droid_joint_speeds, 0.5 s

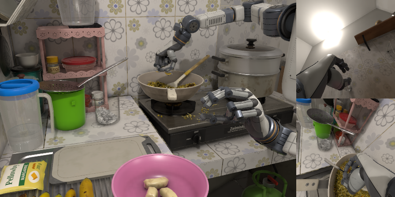R joints 78 117 -89 112 78 -48 51, 311 -495 179, 8 24 -97, 71 -70 -11, 0, tips 18 37 106, 20 52 108, 7 45 64, -10 42 57, -22 41 52. L joints 35 33 -91 113 -89 -96 115, 426 59 250, 100 -9 -3, -5 -25 -97, 21, tips 15 -29 124, 23 -64 125, 6 -65 125, -10 -40 66, -21 -40 59. Torso joints 603. Camera 686 485 455, -28 -89 -35, -96 30 0

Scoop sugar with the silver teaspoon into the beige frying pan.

[0.34, 0.14, -0.30, -0.36, 1.06, 0.19, -0.87, 1.00, 0.000, 0.000, 0.000, 0.000, 0.000, 0.000, 0.000, 0.000, 0.000, 0.000, 0.000, 0.000, 0.000, 0.000, 0.000, 0.00, 0.00, 0.00, 0.00, 0.00, 0.00, 0.00, 0.79, 0.000, 0.000, 0.000, 0.000, 0.000, 0.000, 0.000, 0.000, 0.000, 0.000, 0.000, 0.000, 0.000, 0.000, 0.000, 0.000]
